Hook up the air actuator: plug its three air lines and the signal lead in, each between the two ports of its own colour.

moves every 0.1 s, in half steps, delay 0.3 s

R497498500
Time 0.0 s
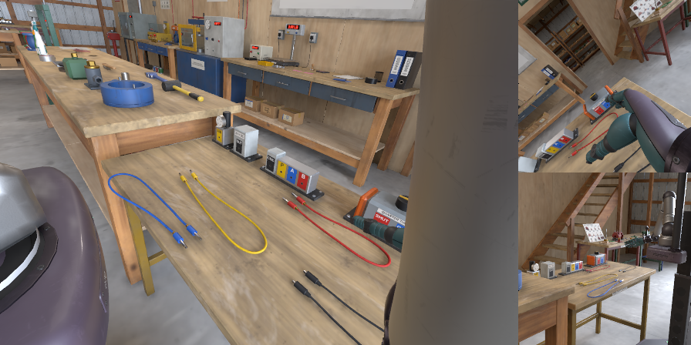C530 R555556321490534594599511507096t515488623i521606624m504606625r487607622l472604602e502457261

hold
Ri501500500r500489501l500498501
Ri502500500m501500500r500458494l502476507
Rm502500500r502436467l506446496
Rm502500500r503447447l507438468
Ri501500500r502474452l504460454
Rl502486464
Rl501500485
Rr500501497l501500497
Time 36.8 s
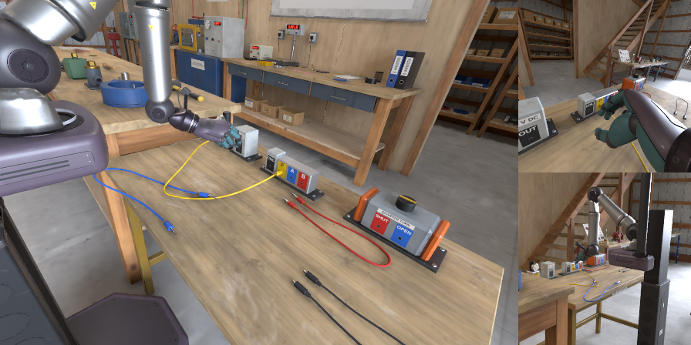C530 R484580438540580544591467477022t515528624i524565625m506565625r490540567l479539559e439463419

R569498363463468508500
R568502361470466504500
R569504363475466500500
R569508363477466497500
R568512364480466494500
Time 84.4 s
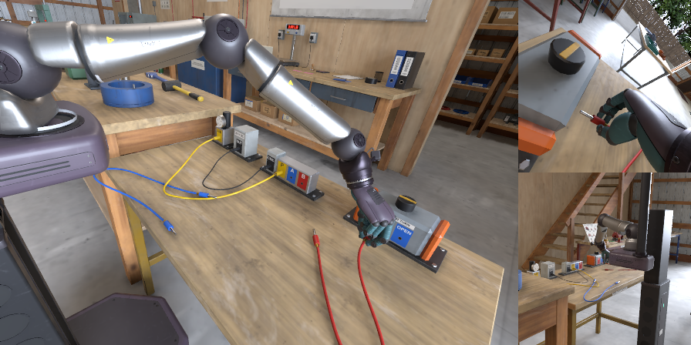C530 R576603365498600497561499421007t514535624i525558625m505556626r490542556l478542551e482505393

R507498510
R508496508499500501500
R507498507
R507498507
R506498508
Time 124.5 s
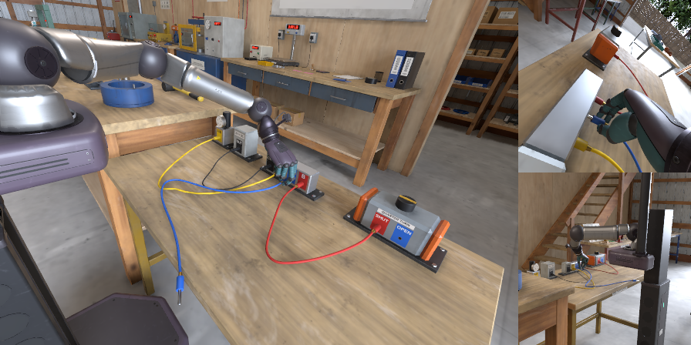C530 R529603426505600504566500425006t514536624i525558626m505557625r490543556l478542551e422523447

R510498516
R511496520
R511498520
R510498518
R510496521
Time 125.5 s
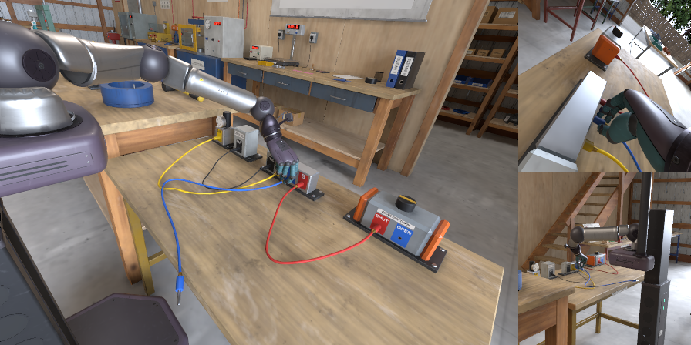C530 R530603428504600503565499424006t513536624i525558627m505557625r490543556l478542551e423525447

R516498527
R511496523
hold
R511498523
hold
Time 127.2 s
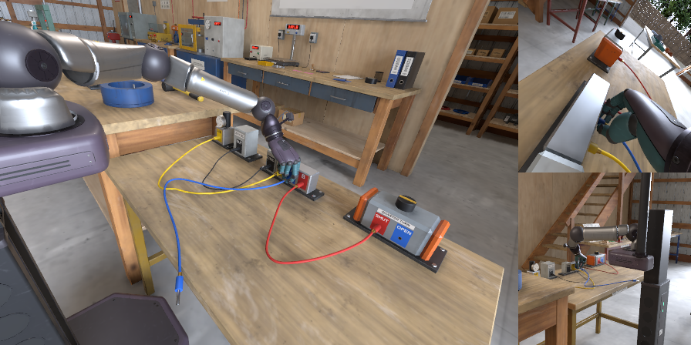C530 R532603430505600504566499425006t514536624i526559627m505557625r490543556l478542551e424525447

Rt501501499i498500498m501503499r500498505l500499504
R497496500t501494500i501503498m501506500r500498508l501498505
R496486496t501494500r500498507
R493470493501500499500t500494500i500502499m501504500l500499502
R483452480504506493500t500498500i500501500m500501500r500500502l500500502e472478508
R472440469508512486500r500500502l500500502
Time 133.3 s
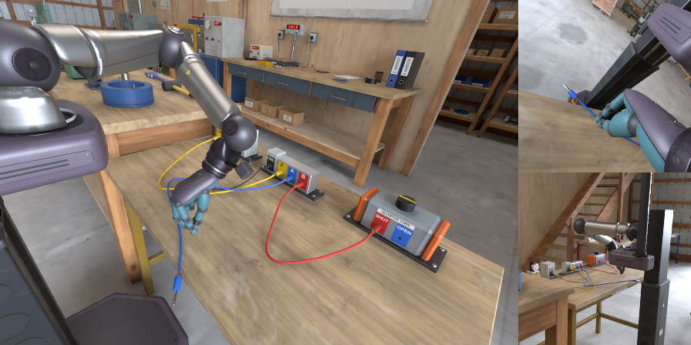C530 R472598360503600494411499455000t515546624i524548625m506548624r490540563l479539557e442513440

R555558487501470499500t501507497i498497499m500498499r500501500l499500500
R537552486501476499500t501515494i498493497m499494497r500501498l500501498
R523540489499484499500r499501497
R511528492t501508497i499496498m500497499
R506518494t501504498i499498499m500499499r500501497l500501498
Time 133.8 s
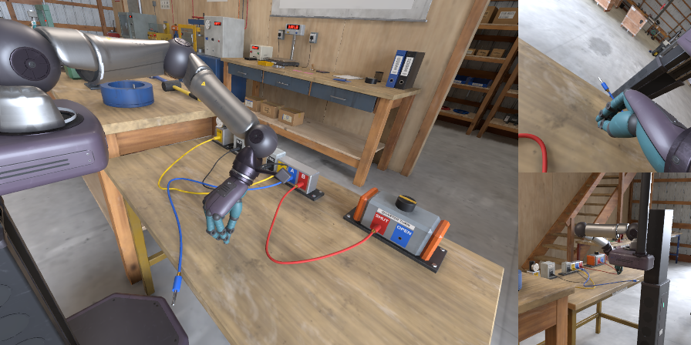C530 R490605359504600495427499432000t515544624i524551626m506550625r491541560l478540555e445519438

Rt501500499i499500500m500501500
Ri500499500r500500501l500500501
Rt501503498r500500503l501499503
Ri500498499m500499500r500499504
hold
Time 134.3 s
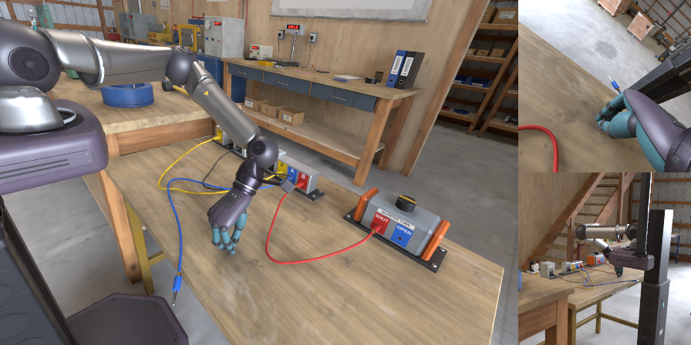C530 R492611358505600495431499428000t515543624i524551626m505550625r490542556l478542551e447524436

Rt500502499i499500499m500501500
R499498499t500494501i501507501m500508501r500500502l500500502
R499496499t500484501i502514501m500516501r500499505l500499504
R499494499t500481501i501518501m501518501l500499504
R499494499i500513500r500499503l500499503
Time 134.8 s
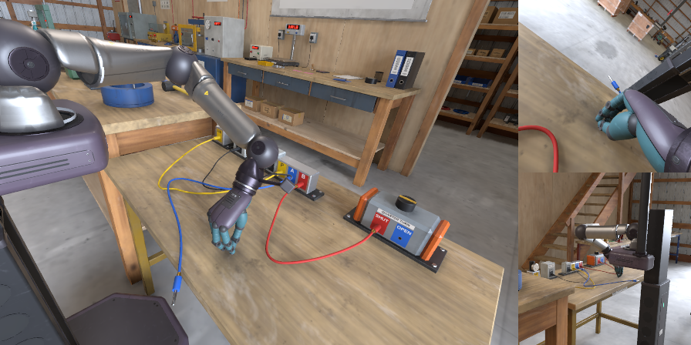C530 R492611358505600495431499428000t515543623i524551625m505551625r490541560l479540554e447524436

R500492497i498507499r500500502
R500486497t500498500l500500501
R499476499i499500499m500500499
R499462499
R499446499e493472507
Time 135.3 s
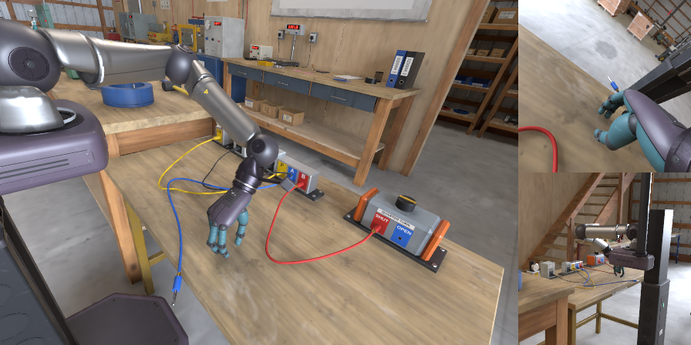C530 R492609357505600495431499428029t515524624i525569626m506569626r490540566l479539559e447523437

R499440499e490472507
R499446499
R499462499
R499482499
hold
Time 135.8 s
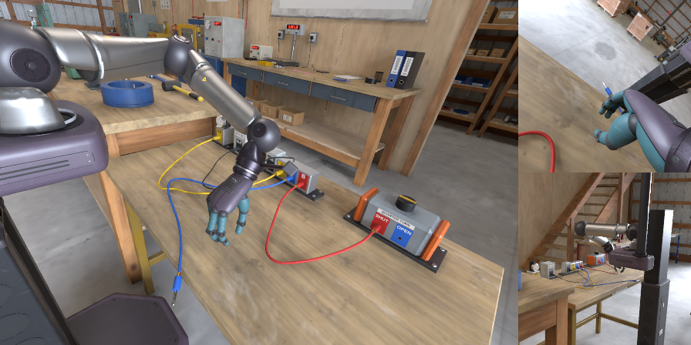C530 R492598358505600495431500428029t515524624i524569625m506569625r490540566l478539559e445516438

hold
hold
R484498484t500504499i499499500m500499500
R466496472501504499500t501517496i499493499m500493498r500500498l500500498
R442496456504514493500t500507499i499498500m500497500r500500499l501500500
R426498446507526484500t502519494i499491498m500491497r500500498l501500498e504480496
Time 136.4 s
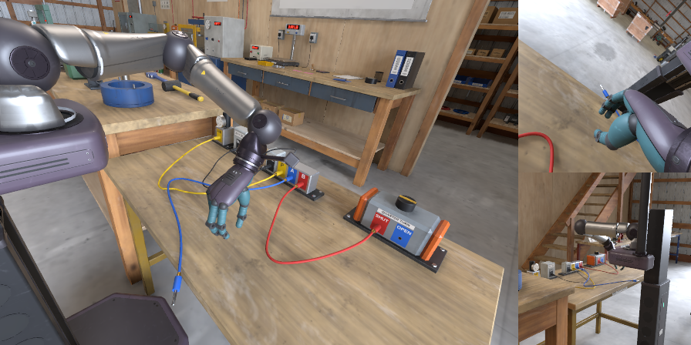C530 R492596357505600495431499428029t515524624i524569625m506569625r490540566l478539559e445515438

R415502441511538475500t499492502i501502501m500502501r500500501l500500501e517474486
R411506439516544467500l500500501e531464475
R418510443520548463500m500505502e550450462
R425518448524550462500e569448442
R436526456527550465500i500501500e586452419
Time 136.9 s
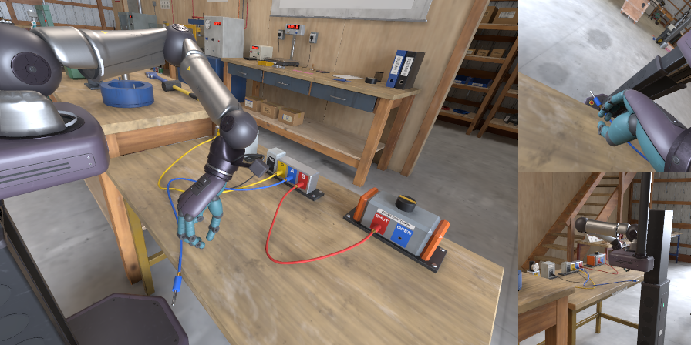C530 R478595347516599498420512442011t516537622i523563624m506563624r491540565l479539558e446511437

R448532462528548469500e595468402
R465536470527544479500e588488407
R479538479523538489500
R492532489514526497500
R500524494508514500500
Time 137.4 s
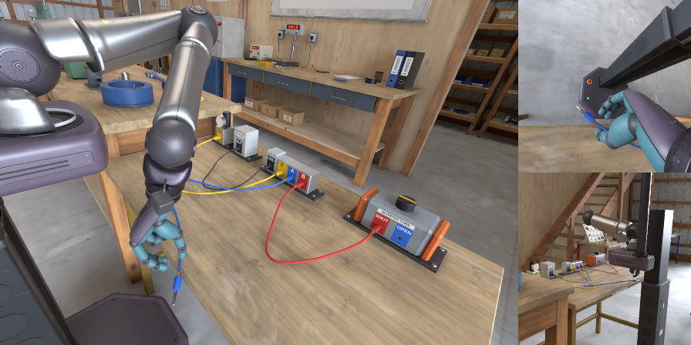C530 R464601337543590506412543481024t515527624i524567625m506567625r491540566l479539559e462501423

R504514499
hold
hold
hold
hold
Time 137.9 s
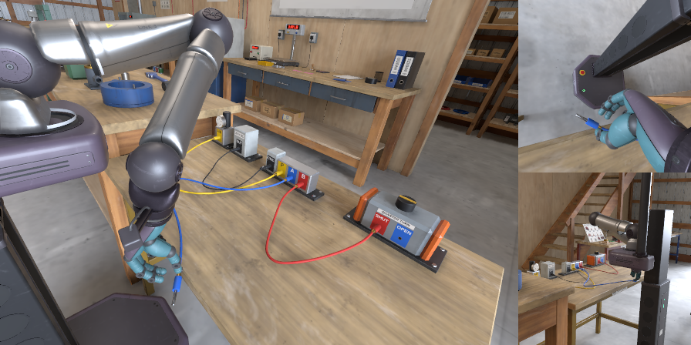C530 R463607335547588507412547499024t515527624i524567625m506567625r491540566l479539559e473502410

hold
R497498500
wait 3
R504512501
R510522501
R513526501500498500500
R511522503
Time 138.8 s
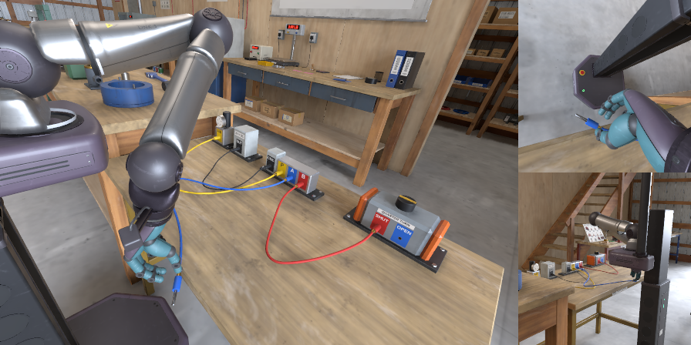C530 R463606335546588507412547498024t515527624i524567625m506567625r491540566l479539559e472502410

R508516503
R506510500e500514503
hold
hold
hold
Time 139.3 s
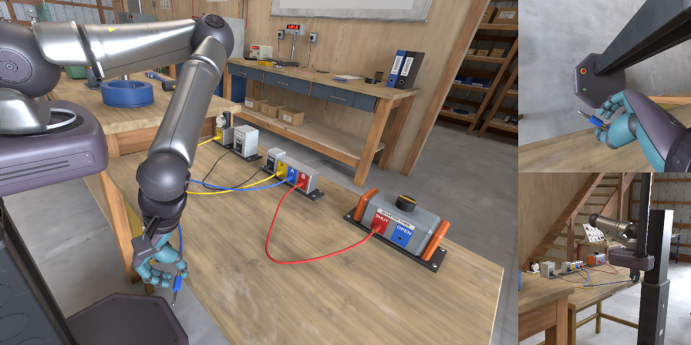C530 R466611336546588507412547498024t515527624i524567625m506567625r491540566l479539559e473505410

R499500499t500504500i500495500m500496500
hold
Rt500504500i500495500m500496500
Rt500503500i500495500m500495500
Rt500503500i500495500
Rt500503500i500495500m500495500
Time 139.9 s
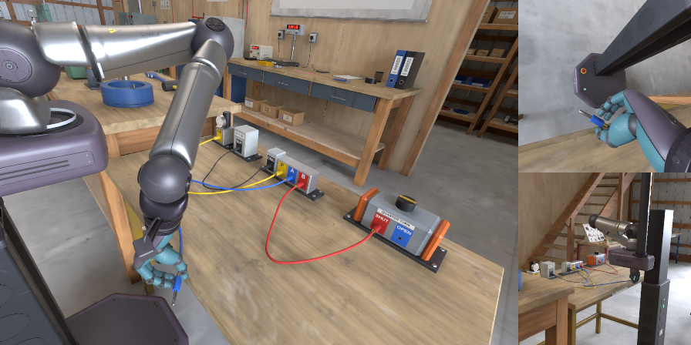C530 R466612336546588507412547498017t515530624i524563625m506563625r491540566l479539559e473507410

Rt500504500i500494500m500495500
Rt500499500i499499500m500495500
Rm500495500
Rt500503500i499497499m500500499
Rt501512497i499493498m500498498r500500499l500500499
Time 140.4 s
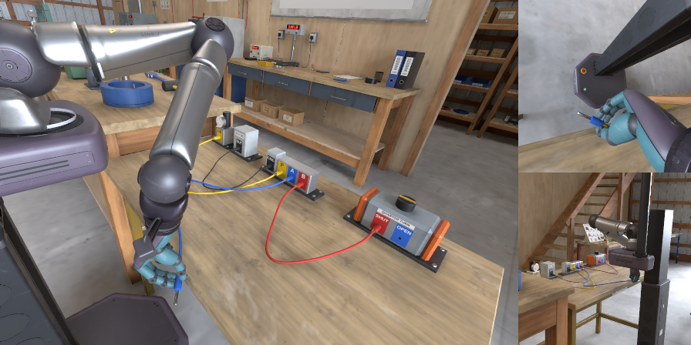C530 R466612336546588507412547498009t515533625i525557626m506557625r491540566l479539559e473507410

Rt502519494i499490497m500495497r500500497l500500497
Rt502519494i498490497m500493497l501500497
Rt501508498i499496499m500496499r500500497
Rt501500500i500499499m499500500r500500497l501501498
Rt500498501i500499500m500501501l500500498
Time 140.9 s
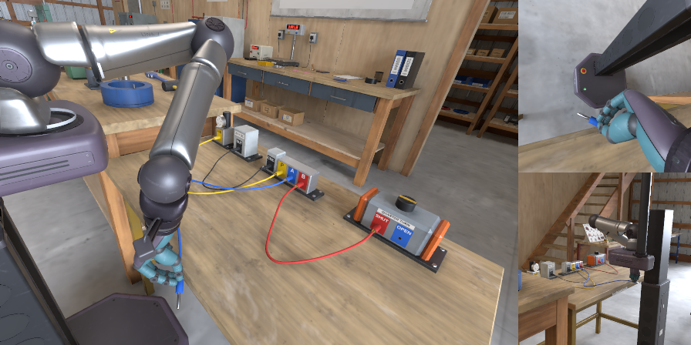C530 R466612336546588507412547498000t516543622i523551624m506552623r491540564l479539557e473507410

Rt500498502i501499501m500499502r499500504l500500503
hold
Rt500501501m500498501
Rt500501500
Rt500503499i499497499m500498499
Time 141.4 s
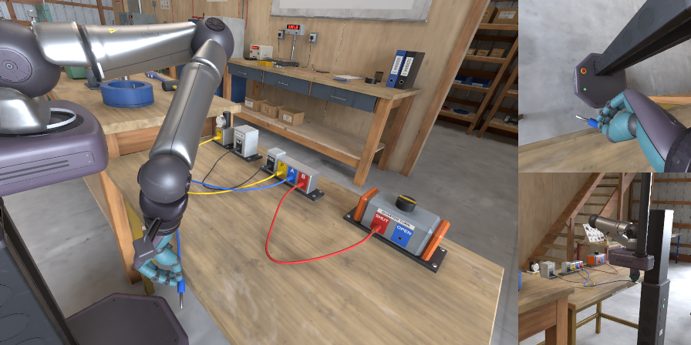C530 R466612336546588507412547498000t515540624i524552626m506552625r490540565l479539558e473507410

Rt500499499i499501499m500502499
Rt500492500i501511501m500509500
Rt500488500i501516501m500514500
Rt500487501i500513500m500513500
hold
